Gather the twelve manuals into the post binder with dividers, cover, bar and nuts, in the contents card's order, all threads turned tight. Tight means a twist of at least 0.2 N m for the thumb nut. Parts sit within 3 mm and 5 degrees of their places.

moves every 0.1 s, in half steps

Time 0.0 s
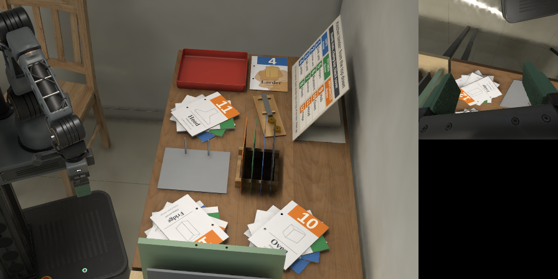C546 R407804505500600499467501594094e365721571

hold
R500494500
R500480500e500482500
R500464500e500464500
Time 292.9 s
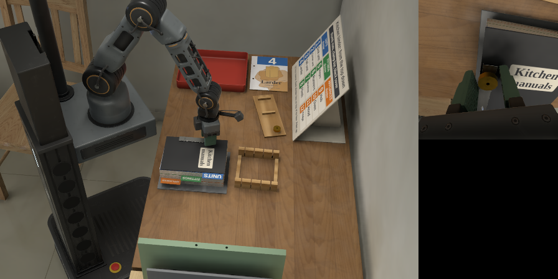C546 R498841580500600500534500406034e454719592

R500500500502382501500
R500500500502380501500
R500500500500380500500
R500500500501378498500
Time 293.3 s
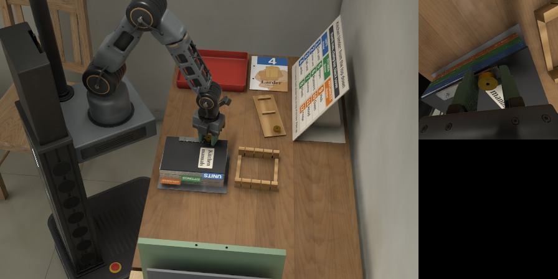C546 R498841581500600500595500468034e454719592

R500500500501380498500
R500500500500380500500
R500500500500380500500
R500500500500378500500
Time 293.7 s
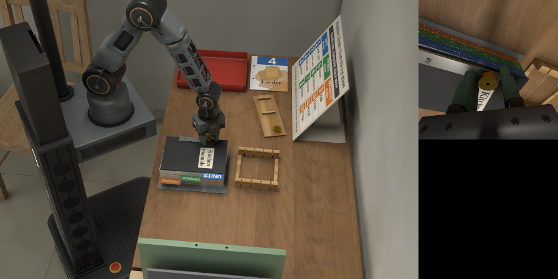C546 R498841580500600500585500553034e454719592

R500500500500380500500
R500500500500378500500
R500500500500378500500
R500500500500380500500
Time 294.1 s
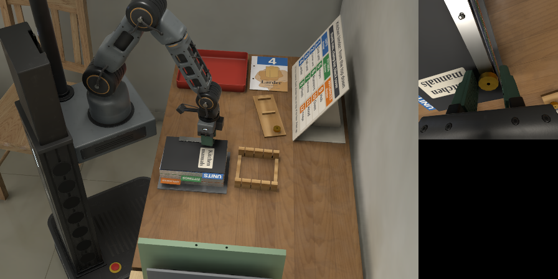C546 R498841580500600500512500599034e454719592

R500500500500380500500
R500500500500378500500
R500500500500378500500
R500500500500380500500
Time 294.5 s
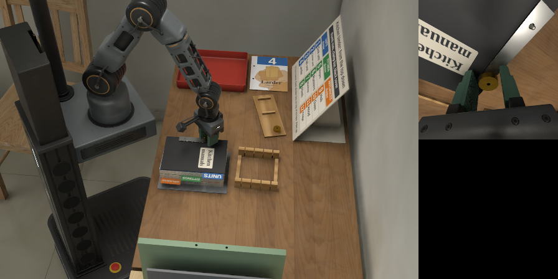C546 R498841581500600500430500572034e454719592

R500500500502382501500
R500500500502380501500
R500498500500380500500
R500498500501380498500
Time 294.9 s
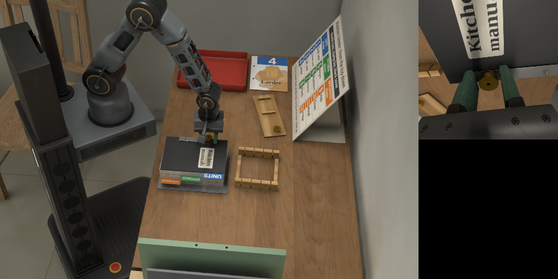C546 R498841581500600500400500491034e454719592

R500500500501378498500
R500500500500378500500
R500500500500378500500
R500500500500408500466
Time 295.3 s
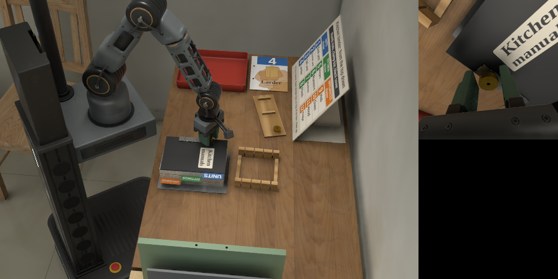C546 R498841581500600500443500418034e454719592

R500500500500454500500
R500500500
hold
hold
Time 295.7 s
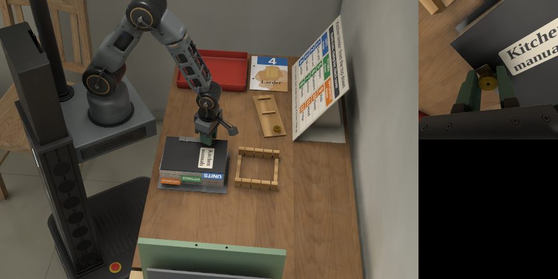C546 R498841581500600500453500412026e454719592

hold
R500500500500526500500
R500500500500574500500
R500500500500610500500
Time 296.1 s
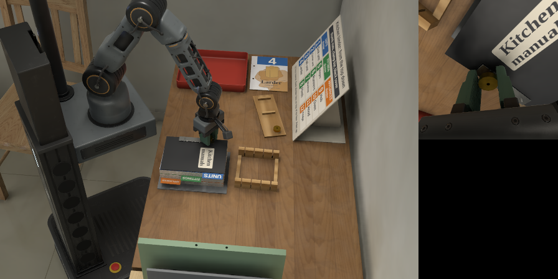C546 R498841581500600500425500434026e454719592

R500500500500620500500
R500500500500620500500
R500500500500620500500
R500500500500620500500
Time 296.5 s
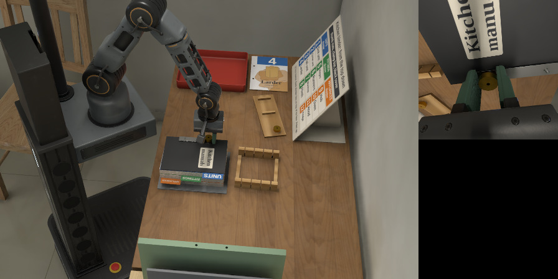C546 R498841581500600500401500517026e454719592

R500500500499618502500
R500500500499620502500
R500500500499622502500
R500500500500620500500
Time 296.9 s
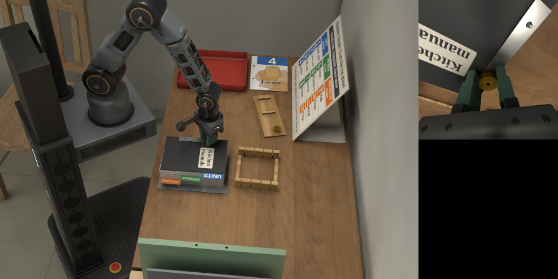C546 R498841581500600500451500587026e454719592

R500500500500620500500
R500500500500620500500
R500500500500620500500
R500500500499622502500
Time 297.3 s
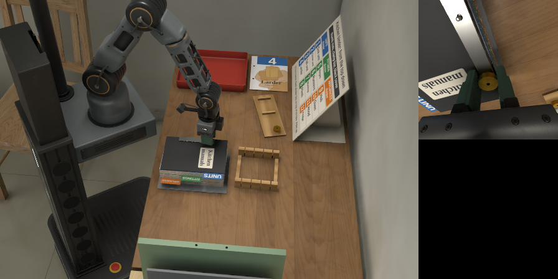C546 R498841581500600500536500593026e454719592

R500500500499622502500
R500500500500620500500
R500500500500620500500
R500500500500620500500
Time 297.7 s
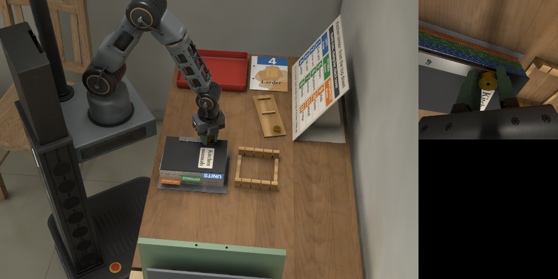C546 R498841581500600500595500530026e454719592

R500500500499622502500
R500498500499620502500
R500498500499620502500
R500498500500622500500
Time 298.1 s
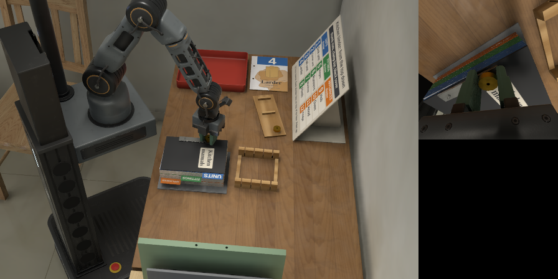C546 R498841581500600500583500445026e454719592

R500498500500620500500
R500498500500620500500
R500498500499622502500
R500498500499594502500
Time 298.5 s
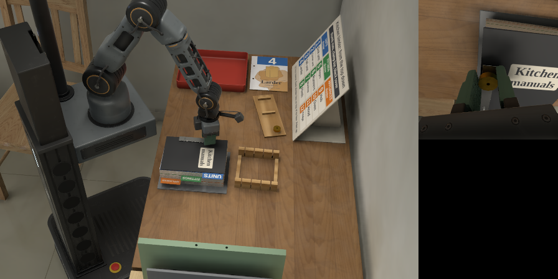C546 R498841581500600500511500401026e454719592

R500498500500546500500
R500498500500512500500
hold
hold
R500498500500500500510
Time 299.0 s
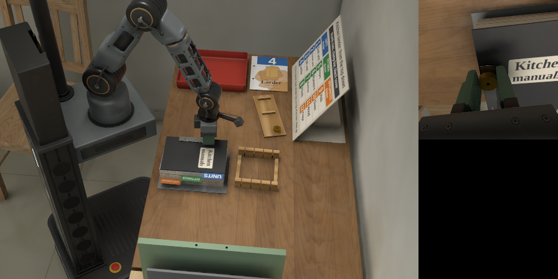C546 R498841581500600500500500400026e454719592

R500498500500500500508
hold
hold
R500500500500472500500
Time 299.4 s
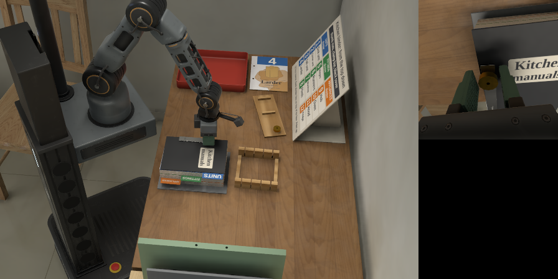C546 R498840581500600500502500400034e454719592

R500500500500426500500
R500500500500392500500
R500500500500382500500
R500500500500380500500
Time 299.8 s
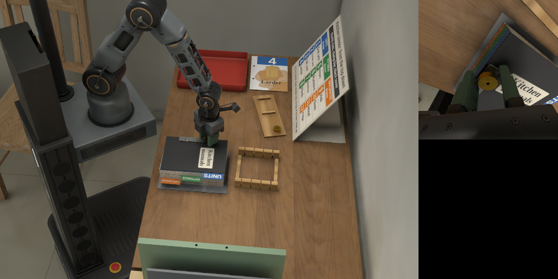C546 R498840581500600500571500430034e454719592

R500500500501380498500
R500500500503380499500
R498500499500380500500
R500500500500378500500
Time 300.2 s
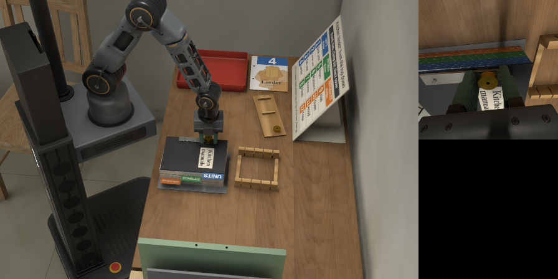C546 R498841580500600500599500512034e454719592

R500500500500378500500
R500500500500380500500
R500500500500380500500
R500500500500380500500
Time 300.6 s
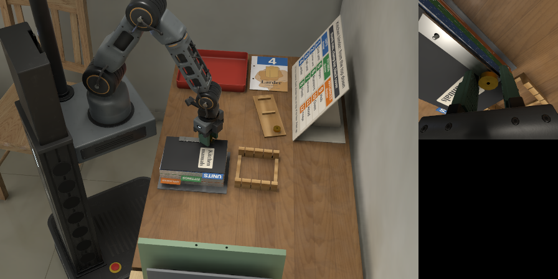C546 R498840581500600500553500585034e454719592

R500500500500378500500
R500500500500380500500
R500500500500382500500
R500500500500382500500
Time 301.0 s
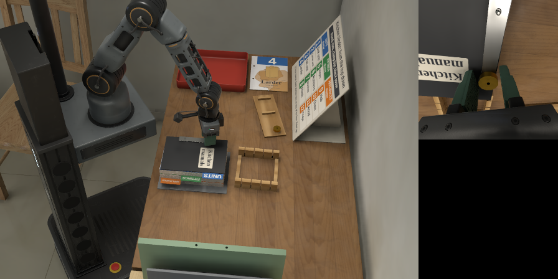C546 R498841580500600500468500595034e454719592

R500500500500378500500
R500500500500378500500
R500500500500380500500
R500500500502380501500
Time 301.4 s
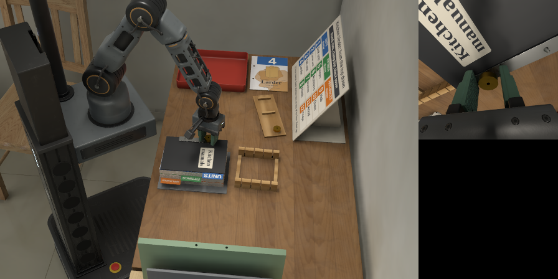C546 R498841581500600500406500535034e454719592

R500500500502380501500
R500500500500378500500
R500500500501380498500
R500500500501380498500
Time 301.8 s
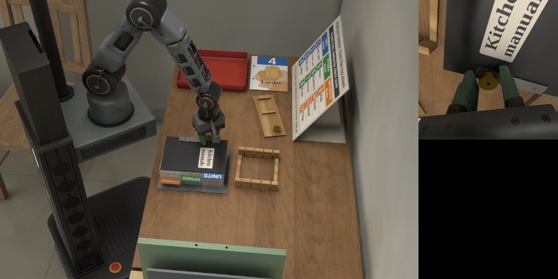C546 R498841581500600500414500449034e454719592

R500500500500380500500
R500500500500406500466
R500500500500452500500
hold
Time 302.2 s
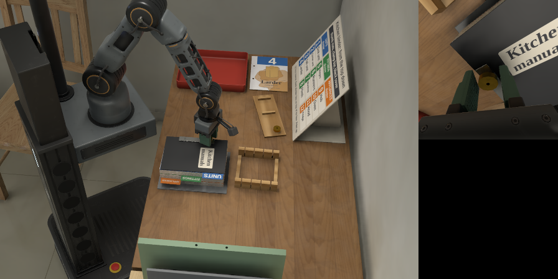C546 R498841580500600500453500412034e454719592

hold
hold
hold
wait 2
R500500500500528500500
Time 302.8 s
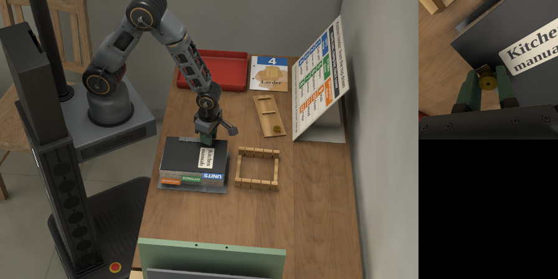C546 R498841581500600500453500412025e454719592

R500500500500574500500
R500500500500608500500
R500500500500618500500
R500500500500622500500
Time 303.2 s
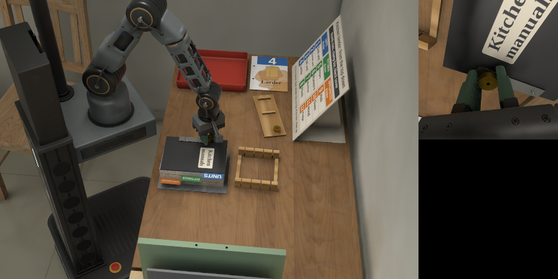C546 R498841581500600500408500461025e454719592

R500500500500622500500
R500498500500622500500
R500498500499620502500
R500498500499618502500
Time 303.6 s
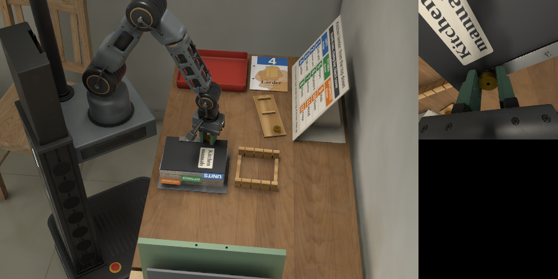C546 R498841581500600500412500548025e454719592

R500498500500620500500
R500498500500622500500
R500498500500622500500
R500498500500620500500
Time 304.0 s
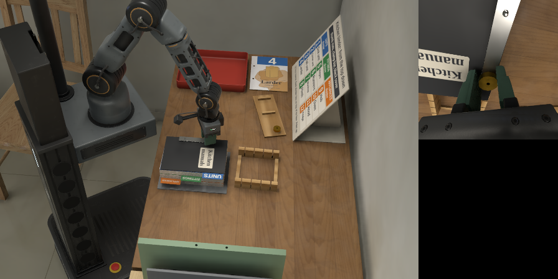C546 R498841581500600500482500598025e454719592

R500498500500622500500
R500498500499620502500
R500498500499620502500
R500498500500622500500
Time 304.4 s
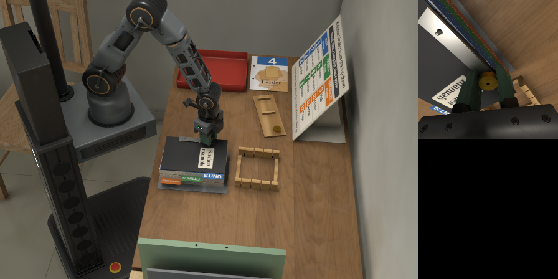C546 R498841581500600500565500576025e454719592

R500498500500622500500
R500498500500622500500
R500498500500620500500
R500498500499620502500
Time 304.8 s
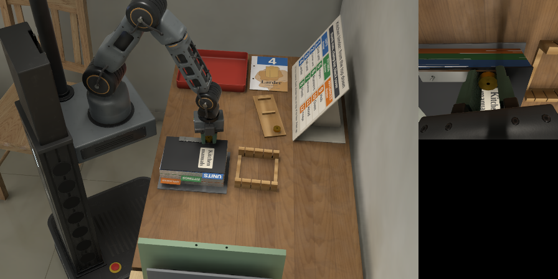C546 R498841581500600500600500497025e454719592

R500498500499620502500
R500498500500622500500
R500498500500622500500
R500498500500622500500
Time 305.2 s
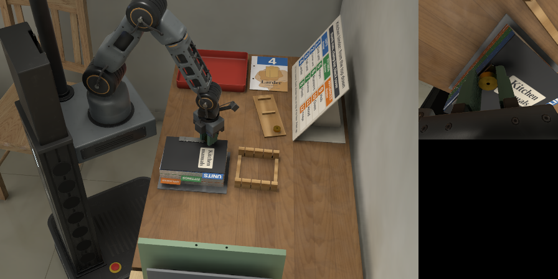C546 R498841581500600500561500420025e454719592

R500498500500620500500
R500498500500592500500
R500498500500548500500
hold
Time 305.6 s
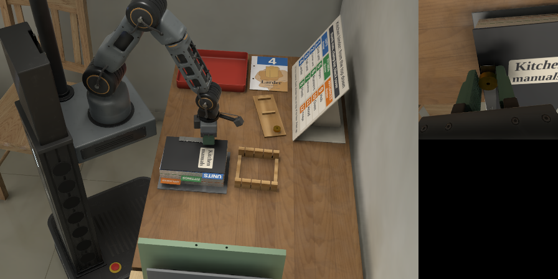C546 R498841581500600500500500400025e454719592

hold
hold
R500498500500500500510
R500498500500500500509
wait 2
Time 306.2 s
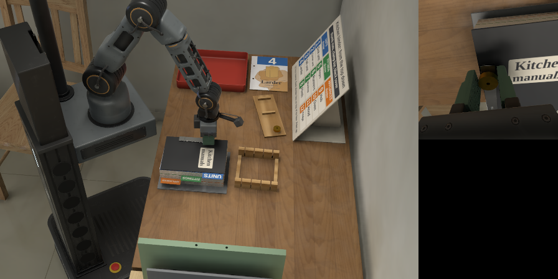C546 R498841581500600500499500400032e454719592

hold
hold
R500500500500474500500
R500500500500428500500
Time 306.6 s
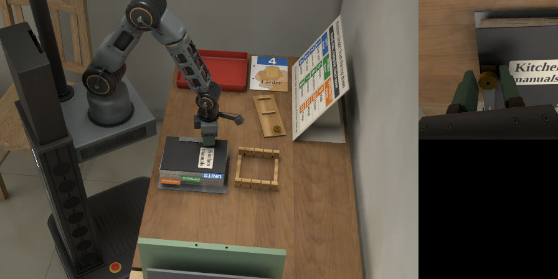C546 R498841581500600500514500401034e454719592

R500500500500394500500
R500500500500384500500
R500500500500382500500
R500500500500382500500
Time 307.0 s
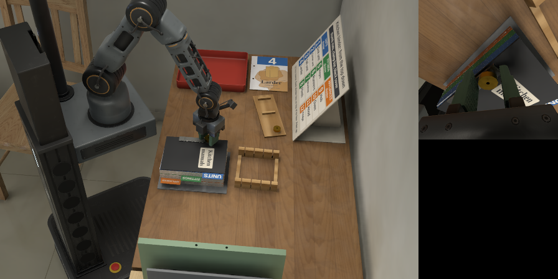C546 R498841581500600500584500445034e454719592

R500500500500380500500
R500500500500384500500
R500500500500384500500
R500500500500384500500
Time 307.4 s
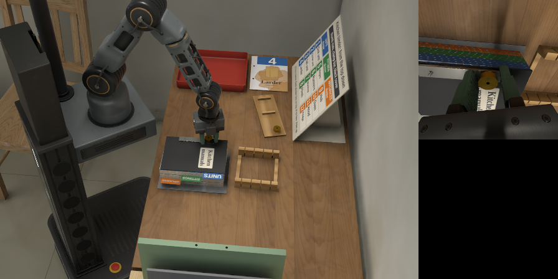C546 R498841581500600500596500529034e454719592

R500500500502382501500
R500500500502382501500
R500500500500382500500
R500500500501384498500
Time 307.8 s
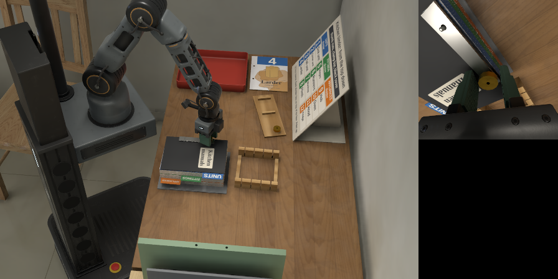C546 R498841581500600500540500592034e454719592

R500500500501384498500
R500500500500382500500
R500500500500380500500
R500500500500382500500
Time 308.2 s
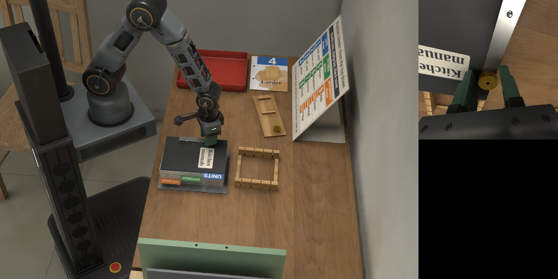C546 R498841581500600500456500590034e454719592

R500500500500382500500
R500500500500382500500
R500500500500384500500
R500500500500384500500
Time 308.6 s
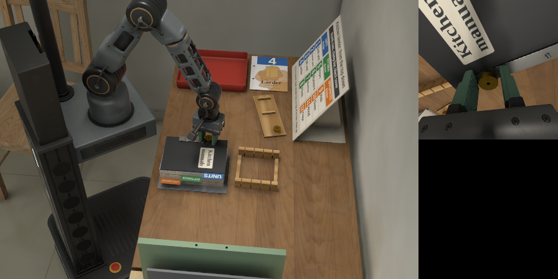C546 R498841581500600500403500525034e454719592

R500498500500380500500
R500498500500382500500
R500500500501384498500
R500500500501382498500
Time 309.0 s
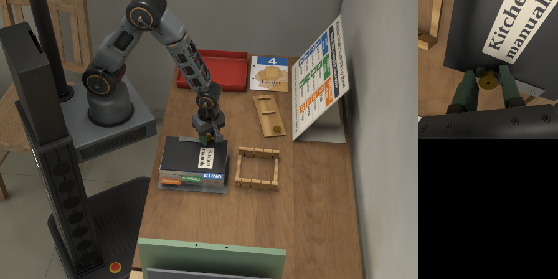C546 R498841581500600500418500442034e454719592

R500500500500408500466
R500500500500452500500
hold
hold
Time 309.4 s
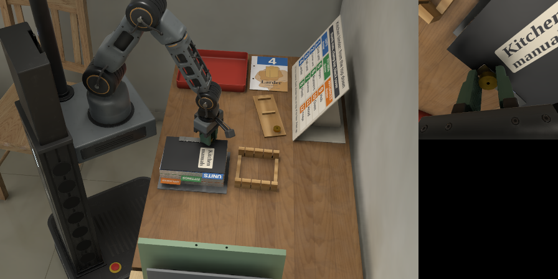C546 R498841581500600500441500419024e454719592

R500500500
hold
R500500500500526500500
R500500500500574500500
R500500500500608500500
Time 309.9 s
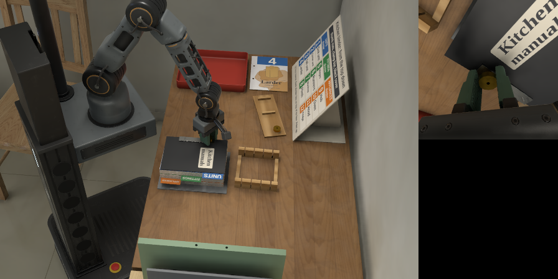C546 R498841581500600500423500436024e454719592

R500500500499618502500
R500500500499620502500
R500500500499620502500
R500500500499622502500
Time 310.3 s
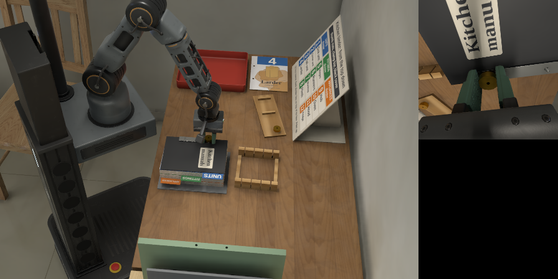C546 R498841581500600500402500519024e454719592

R500500500500620500500
R500500500500620500500
R500500500500620500500
R500500500500620500500
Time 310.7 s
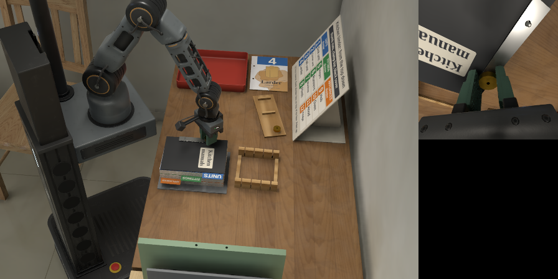C546 R498841581500600500453500588024e454719592

R500500500500620500500
R500500500500622500500
R500500500500622500500
R500500500500622500500
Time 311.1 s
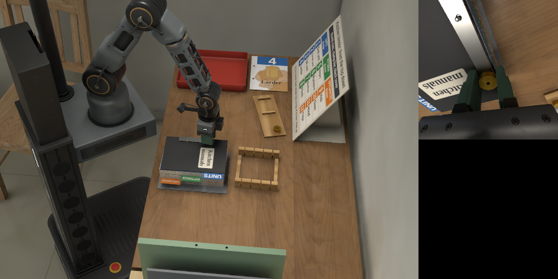C546 R498841581500600500537500593024e454719592

R500500500502624501500
R500500500500624500500
R501500498500622500500
R500500500500620500500
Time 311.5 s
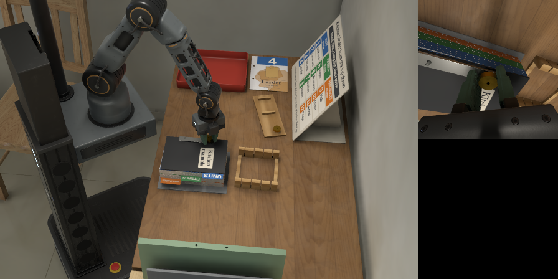C546 R498841581500600500596500529025e454719592

R500500500500622500500
R500500500499624502500
R500500500499622502500
R500500500500594500500
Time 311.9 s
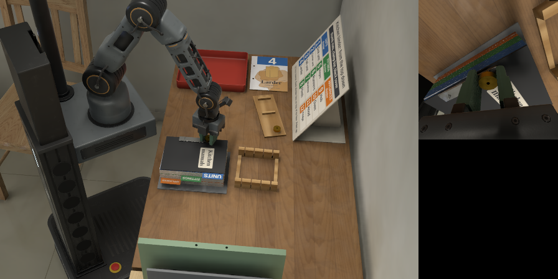C546 R498841581500600500583500444026e454719592

R500500500500548500500
hold
hold
hold
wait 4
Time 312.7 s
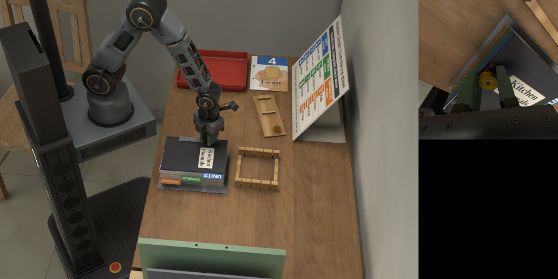C546 R498841581500600500570500428026e454719592

R500502500500550500500
R500502500500592500500
R500500500500570500500
R500500500500526500500
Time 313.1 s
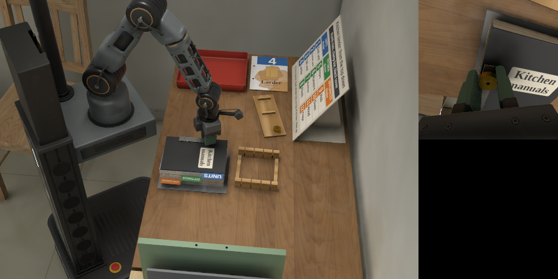C546 R498841581500600500533500405024e454719592

hold
hold
R500500500500502500510
hold
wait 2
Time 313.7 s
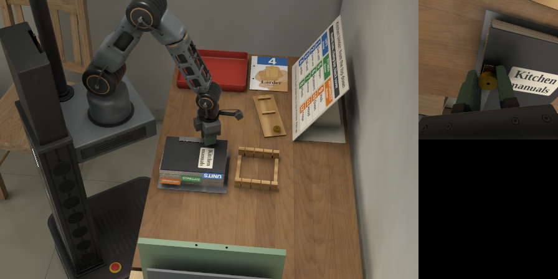C546 R498841581500600500532500405030e454719592

hold
hold
R500498500
R500490500
R500478500
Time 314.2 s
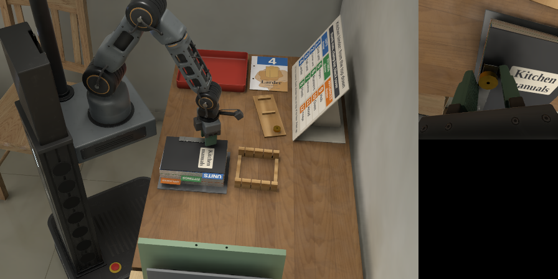C546 R498840581500600500531500405034e453719592

R500456500
R508442503
R541454514501494503500
R581480526501490506500
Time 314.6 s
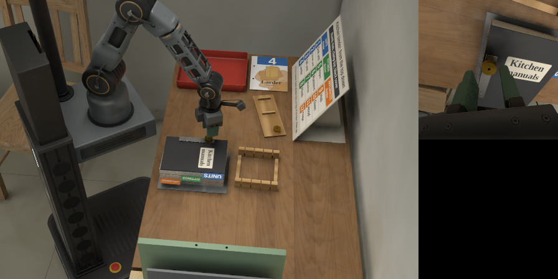C546 R501830582500600500533500405034e448716594

R604510538501486506500
R607526545502486504500
R602536549502488504500
R602540552502488504500
